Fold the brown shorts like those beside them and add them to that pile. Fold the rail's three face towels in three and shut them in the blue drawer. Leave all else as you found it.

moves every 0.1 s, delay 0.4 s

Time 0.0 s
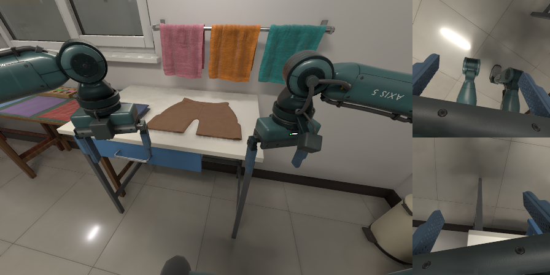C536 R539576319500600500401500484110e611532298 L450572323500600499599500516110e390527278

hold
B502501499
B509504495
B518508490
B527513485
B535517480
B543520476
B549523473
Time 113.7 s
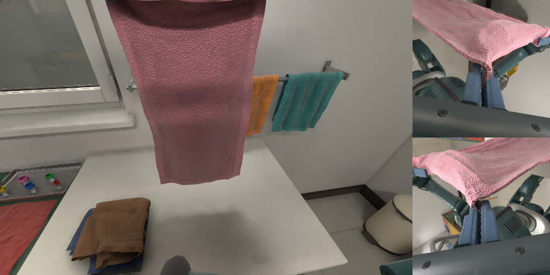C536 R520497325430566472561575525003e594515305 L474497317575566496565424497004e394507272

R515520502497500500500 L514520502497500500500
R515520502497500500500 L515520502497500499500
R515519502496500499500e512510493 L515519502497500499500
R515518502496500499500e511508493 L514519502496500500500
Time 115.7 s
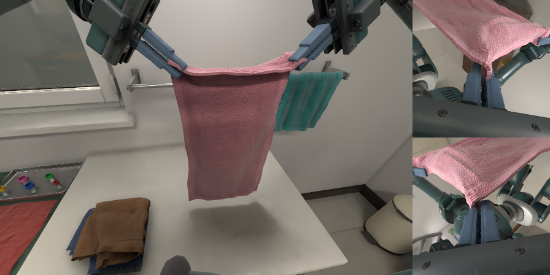C536 R537520328432563463563576514003e609530299 L491520320577562487564423508004e397518281

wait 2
R500506500 L500505499499500500500
R500513499499500500500 L500511498e496502498
R500519497498500500500 L500518497498500500500
R500522495498500499500 L500521495498500500500
R501522493498500499500 L500522494497500500500
R501521492498501500500 L501521492
R502519489498501500500 L502519489
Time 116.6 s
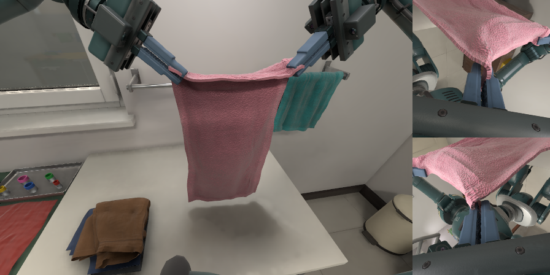C536 R537523327432563462563577513003e610532298 L491523319577562487564423508004e396519281

R502518487 L502517486499500500500
R503517484499500500500 L502516483498500500500
R503515481498500500500 L503516481e491502492
R503515480 L503515480499499500500e492501492
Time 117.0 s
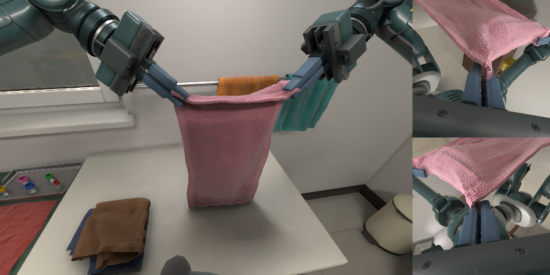C536 R537534323432562461564577510003e615537293 L492534315577562485563423511004e392524280

R503515479499500499500 L503515479499500500500
R504515479499500499500 L503515480499500500500
R504515480 L503516480499500500500
R503516481499500500500 L503516480499500500500
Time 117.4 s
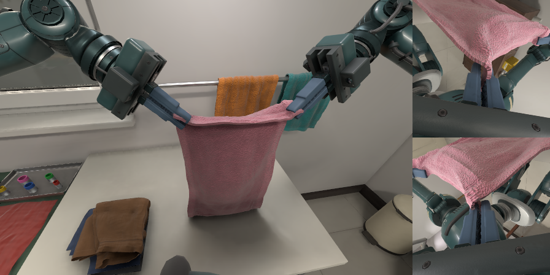C536 R539540317432561460563577509003e619539288 L493539309577561484563424512004e390526278

R502517483 L503517482
R503517483 L503517483
R503517483 L503517483
R503517483 L502516482
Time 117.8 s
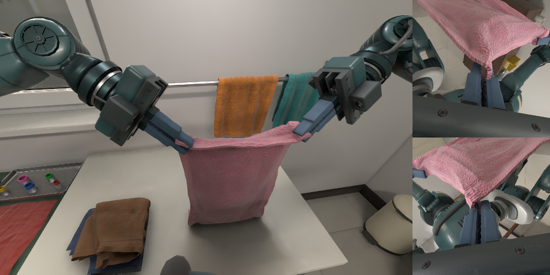C536 R540546308432561459564576508003e624541281 L494546300577561483563424514004e386528275

R503517484 L502517483e496501495
R503517484 L503517483
R503518483 L503518483
R503518483 L502518484
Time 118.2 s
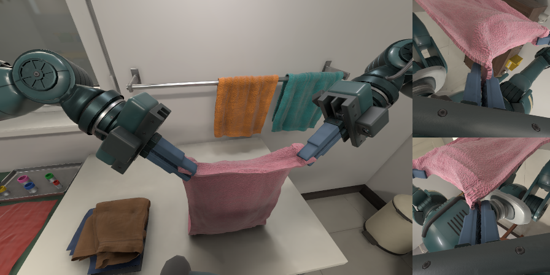C536 R541554300432561459564577508003e629542270 L495554292577561483563424514004e383531272

R502518484 L502517484
R502516486 L502515485
R502514488 L502514487
R502511491 L502511491
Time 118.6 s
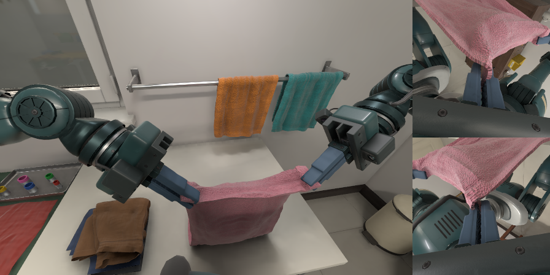C536 R543561293432561459564577508003e631542264 L496561286577561483563424514004e382532271

R502508493 L501508493
hold
hold
hold
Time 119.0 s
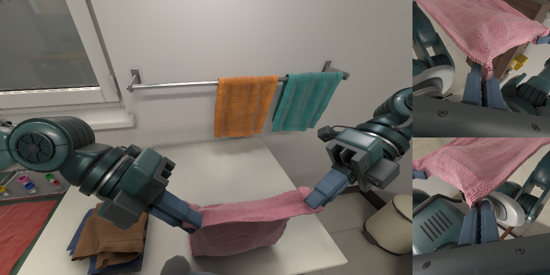C536 R543567288432561459564577508003e633541257 L497567280577561483563424514004e381534270

hold
hold
hold
hold
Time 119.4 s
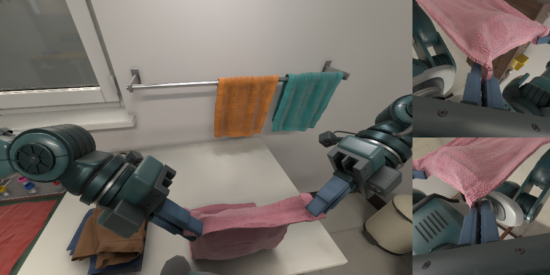C536 R544569286432561459564577508003e633541255 L498568278577561483563424514004e381534270

hold
hold
hold
hold
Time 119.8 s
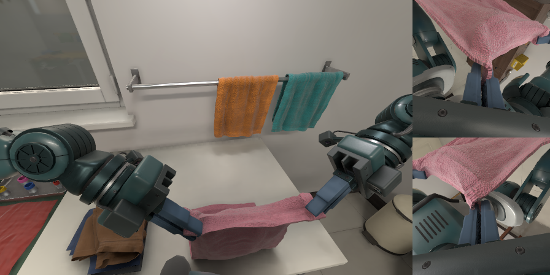C536 R544569286432561459564577508003e633541255 L498568278577561483563424514004e381534270

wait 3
R499503504 L499503505
R498507510 L499507510
R498510515 L498511515
R497512518 L497513518
R497513520 L496514520
R497513521 L496514521e502507503
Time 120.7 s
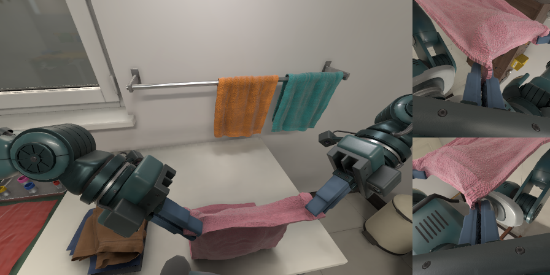C536 R544569287432561459564577508003e633541255 L497569279577561483563424514004e381534270

R497514520 L497514520
R497514519 L497514520
R497514519e494503518 L497515519
R497514519 L497515519
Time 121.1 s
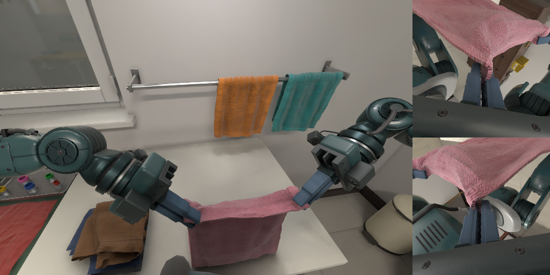C536 R542575295432561458564577508003e631544264 L496575287577561483563424514004e382539272

R498515520 L497515519501500500500
R498516519 L496515519
R497515519501500500500 L496515519501500500500
R497515519 L497516519502500501500
